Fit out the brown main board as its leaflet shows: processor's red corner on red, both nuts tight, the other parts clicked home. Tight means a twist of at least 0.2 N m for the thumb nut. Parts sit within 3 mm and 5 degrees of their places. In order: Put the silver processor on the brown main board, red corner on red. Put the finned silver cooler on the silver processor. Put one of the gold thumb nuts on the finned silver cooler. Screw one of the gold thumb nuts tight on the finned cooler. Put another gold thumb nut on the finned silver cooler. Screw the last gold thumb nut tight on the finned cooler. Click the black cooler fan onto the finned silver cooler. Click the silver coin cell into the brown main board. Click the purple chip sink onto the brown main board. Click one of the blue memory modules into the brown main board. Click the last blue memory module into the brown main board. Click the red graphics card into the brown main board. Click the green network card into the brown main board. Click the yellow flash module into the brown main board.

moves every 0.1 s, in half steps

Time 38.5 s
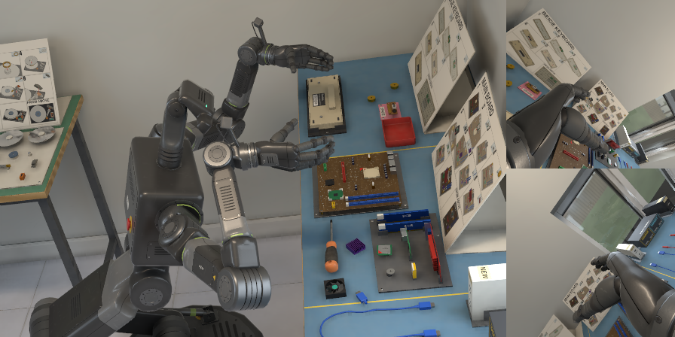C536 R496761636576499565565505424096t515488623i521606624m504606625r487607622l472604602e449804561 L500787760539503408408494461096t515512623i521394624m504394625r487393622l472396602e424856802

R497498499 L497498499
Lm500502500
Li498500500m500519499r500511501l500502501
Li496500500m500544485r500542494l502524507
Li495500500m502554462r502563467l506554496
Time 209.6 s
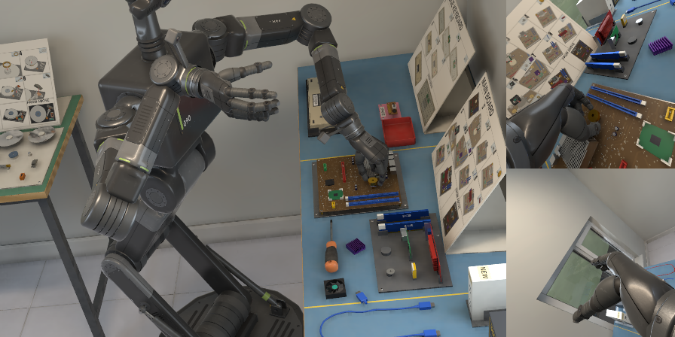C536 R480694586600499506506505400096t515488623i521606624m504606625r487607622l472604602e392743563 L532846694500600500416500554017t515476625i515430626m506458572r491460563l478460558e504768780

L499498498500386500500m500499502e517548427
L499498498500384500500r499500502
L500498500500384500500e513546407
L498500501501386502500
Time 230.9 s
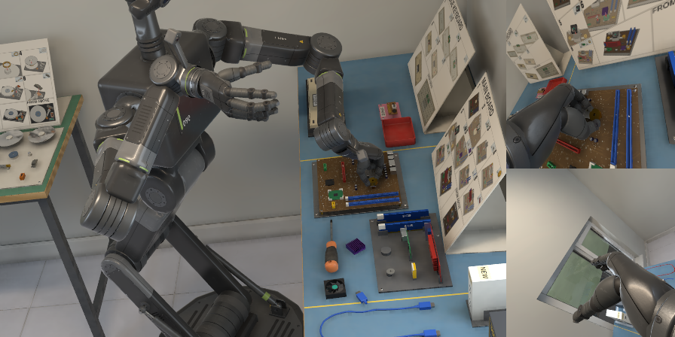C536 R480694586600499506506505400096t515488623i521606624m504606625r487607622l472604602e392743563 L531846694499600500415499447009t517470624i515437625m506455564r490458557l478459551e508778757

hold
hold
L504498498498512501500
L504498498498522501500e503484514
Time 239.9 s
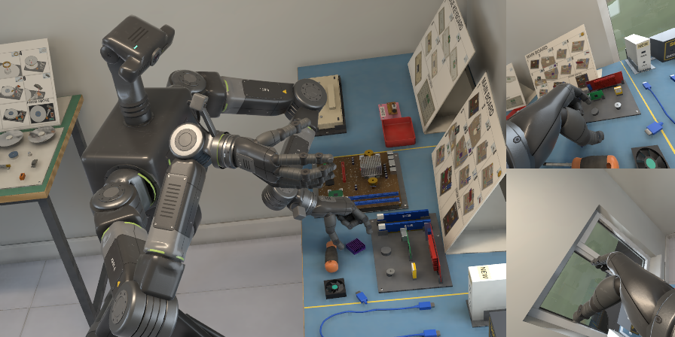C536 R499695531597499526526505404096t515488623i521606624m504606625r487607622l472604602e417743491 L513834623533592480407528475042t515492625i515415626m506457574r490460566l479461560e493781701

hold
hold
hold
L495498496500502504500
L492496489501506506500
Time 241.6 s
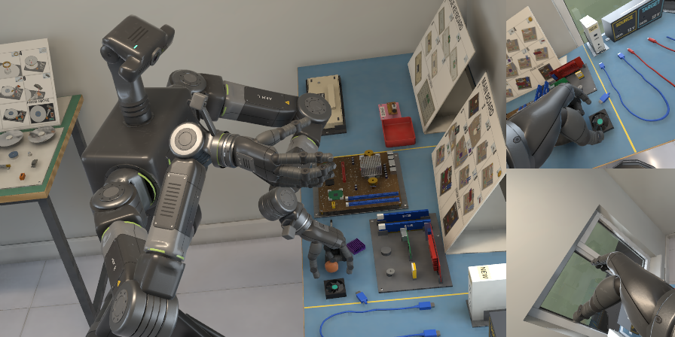C536 R499695531597499526526505404096t515488623i521606624m504606625r487607622l472604602e417743491 L497841603501598479400500498042t515492625i515415626m506457574r490460566l479461560e494784688

hold
hold
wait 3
L499510503
L499522503
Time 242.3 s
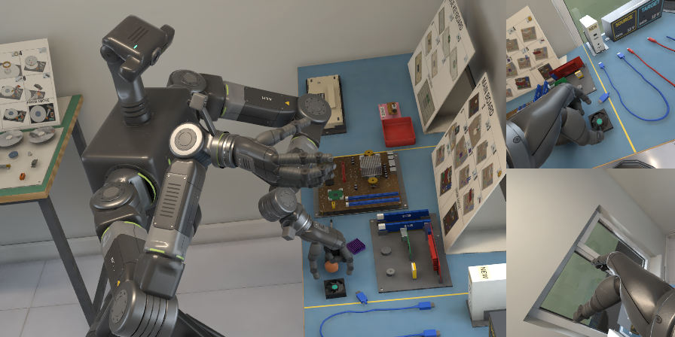C536 R499695531597499526526505404096t515488623i521606624m504606625r487607622l472604602e417743491 L497842603501598479400500498042t515492625i515415626m506457574r490460566l479461560e494785688

L499536503
L499544503e492516498
L497542504
L499528503t500498500i500502500
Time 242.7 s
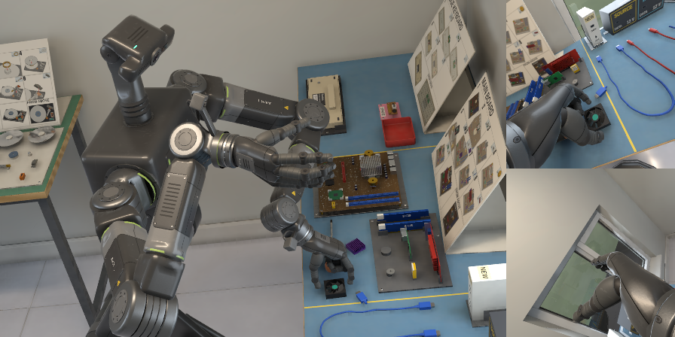C536 R499695531597499526526505403096t515488623i521606624m504606625r487607622l472604602e417743491 L497851603500598479400500498042t515492625i515415626m506457574r490460566l479461560e492788688

L499514503t500492500i500507500
L499506503t500489500i500511500
Lt500490500i500511500
Lt500492500i500501500
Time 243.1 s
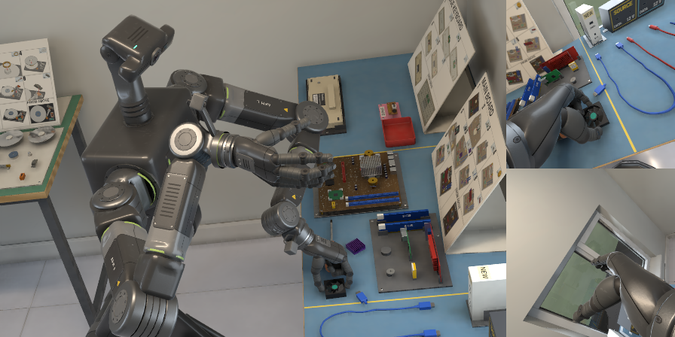C536 R499695531597499526526505403096t515488623i521606624m504606625r487607622l472604602e417743491 L497853603501598479400500498030t515484625i515423626m506457574r490460566l479461560e492789688

Lt500499499i500504499
Lt501495499i501509499m500500497r500500498l500500498
Lt501492498i501513498r500500497l501500497
Lt501490498i501511498m500500497
Lt501487498i501512498m500500497r500500497l501499497
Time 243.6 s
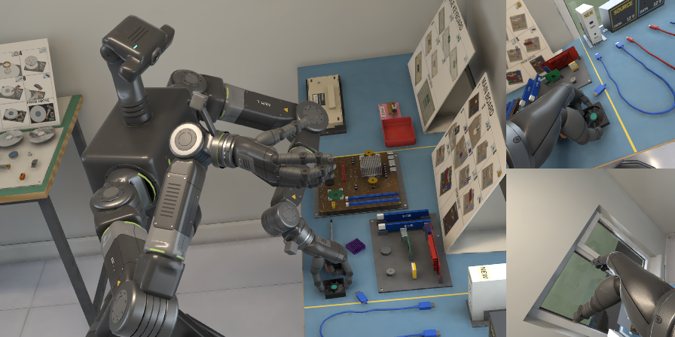C536 R499695531597499526526505403096t515488623i521606624m504606625r487607622l472604602e417743491 L497853603501598479400500498030t515485624i515424625m506456571r490460564l479461557e492789688

Lm500500497r500500497
Lm500500497r500500497l500500498
Lm500500497r500500497l500500498
hold
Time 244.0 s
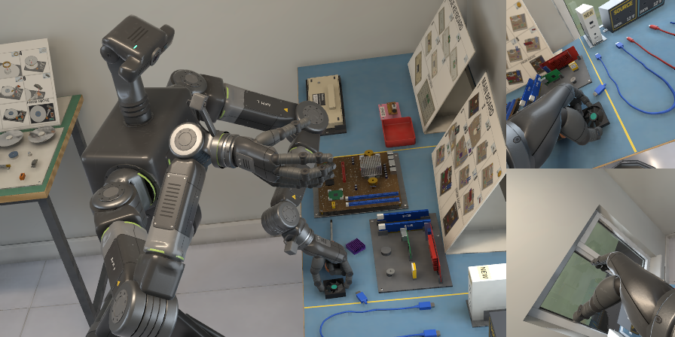C536 R499695531597499526526505404096t515488623i521606624m504606625r487607622l472604602e417743491 L497853603501598479400500498029t515485624i515425625m506456567r491460560l479460554e492789688

Lm500500497r500499497l500499498
L498496501
L499486503
L500472504t500487498m500499498r499499499l500499499
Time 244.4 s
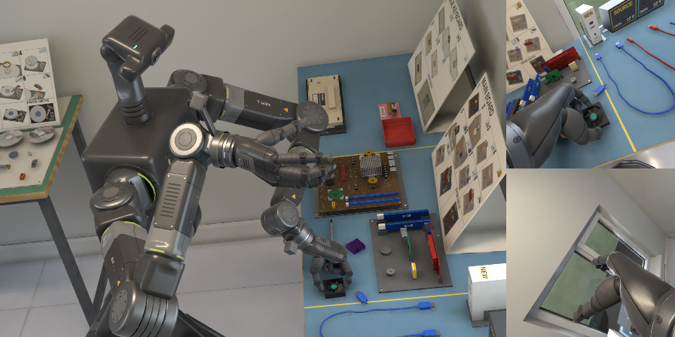C536 R499695531597499526526505404096t515488623i521606624m504606625r487607622l472604602e417743491 L497852603500598479400500498029t515485624i515425625m507456564r491459557l479459552e492789688

L504454512
L507442526e514466526
L515438549r500498499l500500499e512454552
L522442570500502500500e503452578
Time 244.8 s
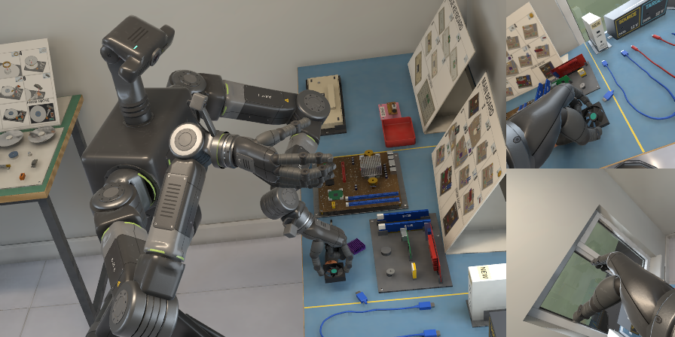C536 R499695531597499526526505404096t515488623i521606624m504606625r487607622l472604602e417743491 L499842608501598479400500498030t515484624i515424625m507455563r490458556l478458551e494783694

L528450585e492450595
L528460594500502500500e480452602
L529470596e470452605
L530476597500502500500e459454604
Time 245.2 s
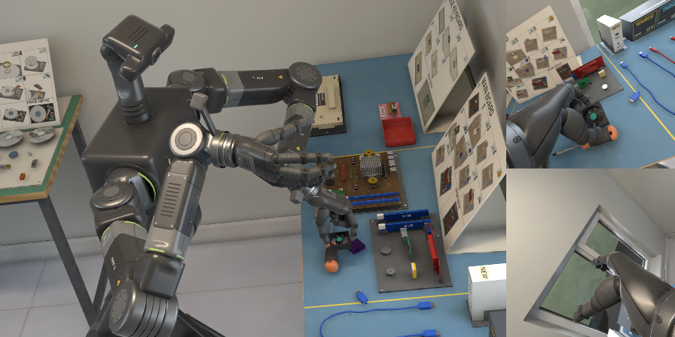C536 R499695531597499526526505404096t515488623i521606624m504606625r487607622l472604602e417743491 L505833627501598479400500499030t515484624i515424625m507455563r490457556l478458551e490773714

L531482599e447458604
L532484601e439458597
L532488601e434458588
L532492601500502500500e429458579
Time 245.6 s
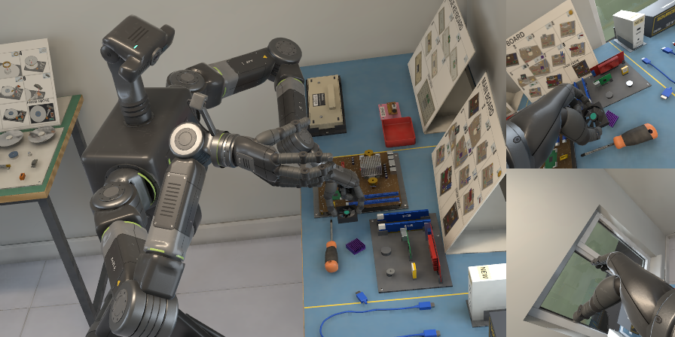C536 R499695531597499526526505404096t515488623i521606624m504606625r487607622l472604602e417743491 L511830645500598479400500500030t515484624i515424625m507455563r490457556l478458551e478764734

L532494601
L532496601
L532498601
L534500600500502500500
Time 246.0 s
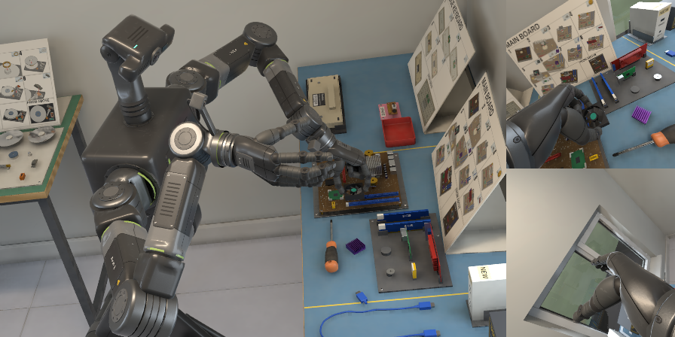C536 R499694531597499526526505404096t515488623i521606624m504606625r487607622l472604602e417743491 L518830668500598479400500501030t515484624i515424625m507455563r490457556l478458551e463757747

L534502600
L532504601
L532506601
L533506598
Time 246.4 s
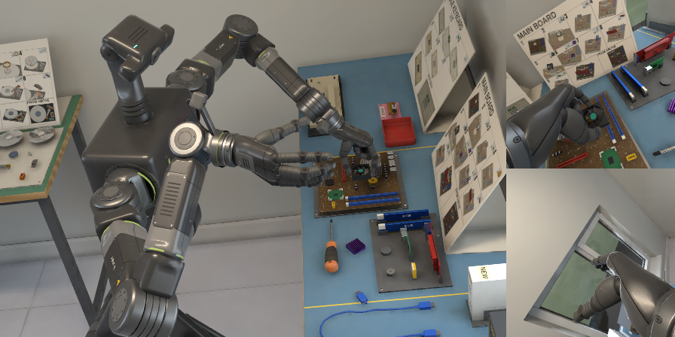C536 R499694531597499526526505404096t515488623i521606624m504606625r487607622l472604602e417743491 L525831689500598479400500502030t515484624i515424625m507455563r490457556l478458551e451753753

L530508593500502500500
L528510585
L522510570
L517510548
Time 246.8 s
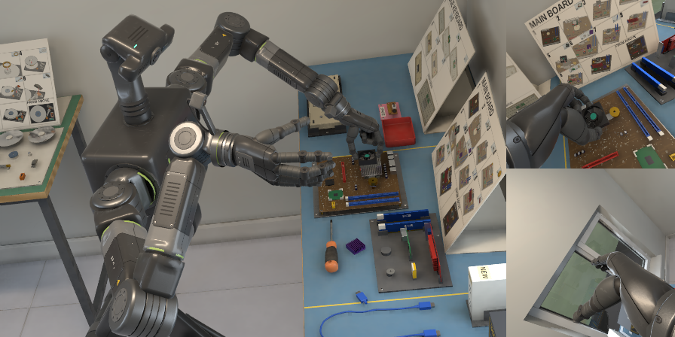C536 R499694532597499526526505403096t515488623i521606624m504606625r487607622l472604602e417743491 L530833705499598478400500503030t515484624i515424625m507455563r490457556l478458551e447751755

L509514529
L503514510500502500500
L500510500
L499504498
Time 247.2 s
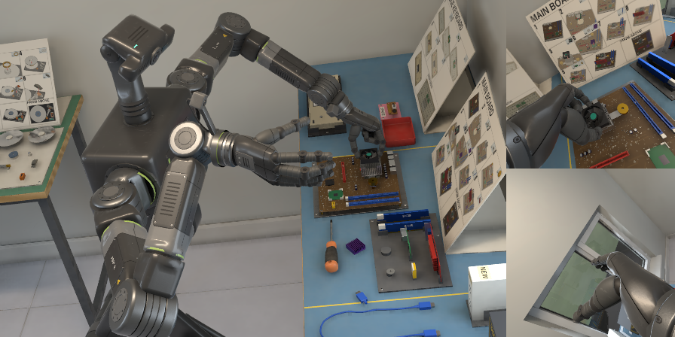C536 R499694532597499526526505403096t515488623i521606624m504606625r487607622l472604602e417743491 L532836710499598478400500504030t515484624i515424625m507455563r490457556l478458551e447752755

hold
hold
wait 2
L501498497
L502498495
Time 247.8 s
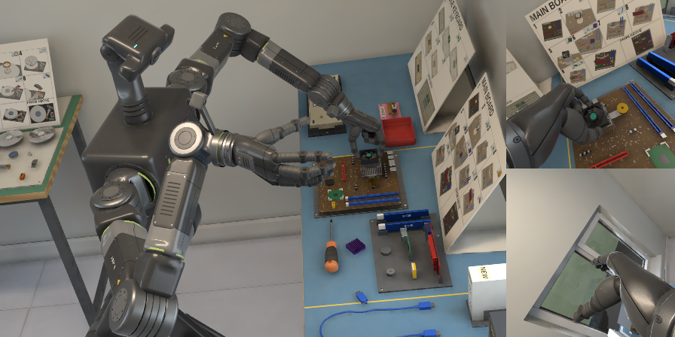C536 R499694532597499526526505403096t515488623i521606624m504606625r487607622l472604602e417743491 L532836710499598478400500504030t515484624i515424625m507455563r490457556l478458551e447752755

hold
hold
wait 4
L502500499
L504504500500500504500
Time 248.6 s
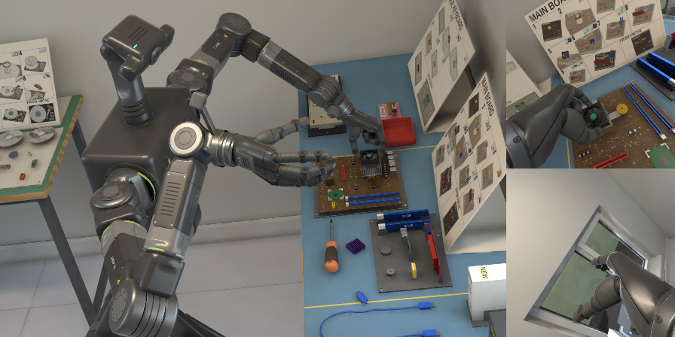C536 R499694532597499526526505403096t515488623i521606624m504606625r487607622l472604602e417743491 L532836710499598478400500504030t515484624i515424625m507455563r490457556l478458551e448752755

L504506500
L503504501499500503500
L500506500
L499506498
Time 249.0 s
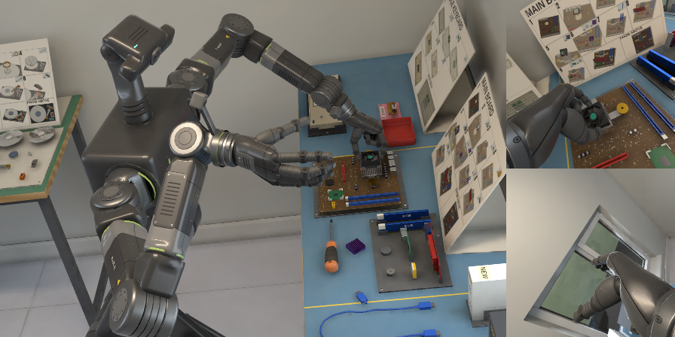C536 R499694532597499526526505403096t515488623i521606624m504606625r487607622l472604602e417743491 L533838710497597478400498504030t515484624i515424625m507455563r490457556l478458551e449752754

L499504498
L499502498
hold
Lt501488499
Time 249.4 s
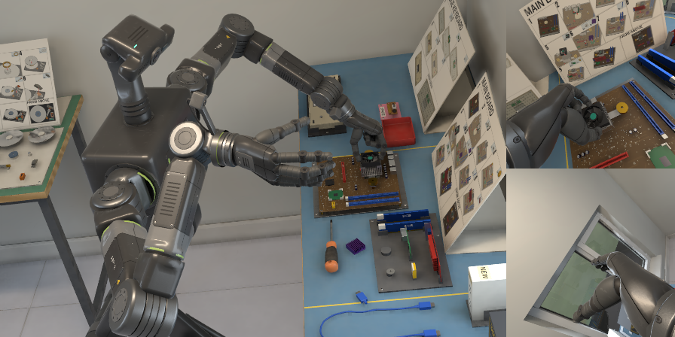C536 R499694532597499526526505403096t515488623i521606624m504606625r487607622l472604602e417743491 L533839710497597478400498504030t514484624i515424625m507455563r490457556l478458551e450753754

L500500500
hold
hold
hold
L499504498t502480497i502520496m500500501r500501501l501500501
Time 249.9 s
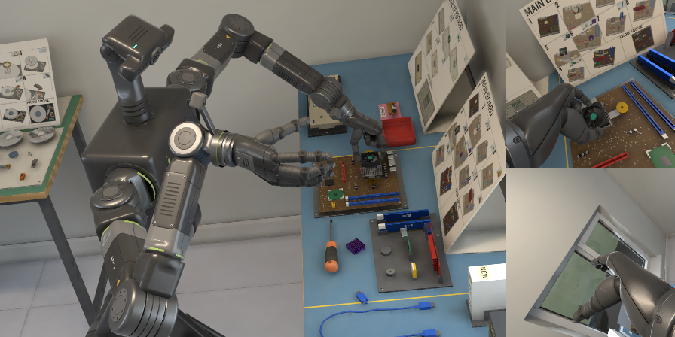C536 R499694532597499526526505403096t515488623i521606624m504606625r487607622l472604602e417743491 L533839710497597478400498504030t515484624i515425625m507455563r490457556l478458551e450753754

L499512498t503469492i504530491
L499520498t503468491i504531490
L499524498t503467491i504531490r500499499
L500526500m500500499
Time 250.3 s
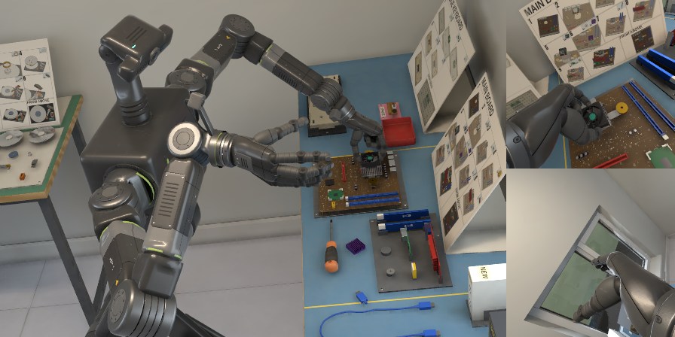C536 R498694531597499526526505404096t515488623i521606624m504606625r487607622l472604602e417743491 L533839710498597477400499504029t514485624i514427625m506455564r490457556l479458551e450753754

L498528501l500500499
hold
L498526501
hold
L496526502
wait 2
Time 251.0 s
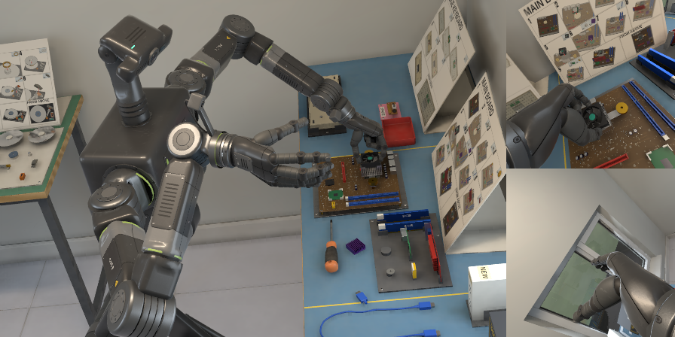C536 R498694531597499526526505404096t515488623i521606624m504606625r487607622l472604602e417743491 L533840710498597477400499504029t514485624i514427624m507455563r490457556l478458551e451753754

L501508502t503470494i504525494
L498512501t502474495i503522495
L498508501t502476496i503520496
L496500502t502478496i503518496
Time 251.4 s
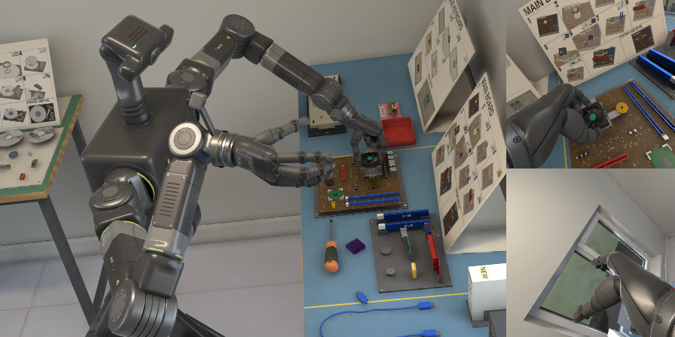C536 R498694531597499526526505403096t515488623i521606624m504606625r487607622l472604602e417743491 L533839710497597478400498504030t514485624i514426625m507455563r490457556l478458551e450753754

L498496501t502479497i503517497
L499492498t502481497
L499490498t502482498i502516497
L499490498
Lt502483498
